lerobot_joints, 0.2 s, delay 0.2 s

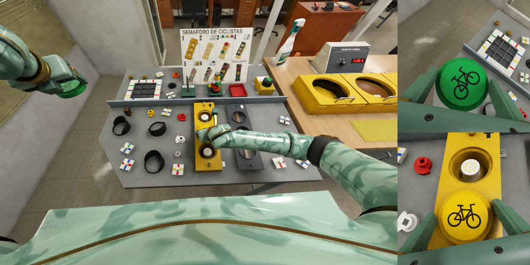R joints 46 30 -82 111 34 -87 -84, 450 -61 58, 63 15 -76, 24 -97 0, 91. L joints 72 72 -59 125 88 -112 -71, 479 384 318, 58 28 -77, 43 -90 0, 81. Torso joints 426. Base. Camera 108 -4 589, 53 -3 -85, -6 -100 0
{"right_j1.pos": 46.4, "right_j2.pos": 29.6, "right_j3.pos": -81.6, "right_j4.pos": 110.8, "right_j5.pos": 34.0, "right_j6.pos": -87.0, "right_j7.pos": -83.7, "right_grip.pos": 83, "left_j1.pos": 71.7, "left_j2.pos": 71.5, "left_j3.pos": -58.7, "left_j4.pos": 125.1, "left_j5.pos": 88.2, "left_j6.pos": -111.8, "left_j7.pos": -71.0, "left_grip.pos": 74, "t1.pos": 426.3, "forward.pos": 0.0, "left.pos": 0.0, "turn_left.pos": 0.0}

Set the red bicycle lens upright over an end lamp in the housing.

{"right_j1.pos": 46.4, "right_j2.pos": 33.0, "right_j3.pos": -75.1, "right_j4.pos": 117.6, "right_j5.pos": 44.0, "right_j6.pos": -94.3, "right_j7.pos": -76.3, "right_grip.pos": 89, "left_j1.pos": 71.8, "left_j2.pos": 71.5, "left_j3.pos": -58.7, "left_j4.pos": 125.2, "left_j5.pos": 88.2, "left_j6.pos": -111.9, "left_j7.pos": -70.9, "left_grip.pos": 65, "t1.pos": 426.3, "forward.pos": 0.0, "left.pos": 0.0, "turn_left.pos": 0.0}
